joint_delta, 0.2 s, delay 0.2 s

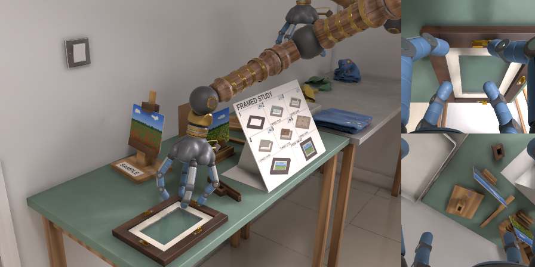R joints 37 64 -65 97 65 -116 -41, 717 -196 1131, 0 0 -100, 0 100 0, 195, tips 0 -110 179, 109 0 179, 0 109 179, -109 0 179. L joints -19 65 109 94 -66 -57 -32, 550 621 831, -2 31 -95, -64 -73 -22, 81, tips 0 50 179, 50 0 179, 0 -50 179, -50 0 179. Torso joints 455. Base. Camera -210 1306 1433, 66 -65 -37, -70 -71 0

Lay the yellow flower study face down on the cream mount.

Rt500500500m500500500r500500500 L524545488534482442450499t500499500i500500500m500500500r500500500 B500500500
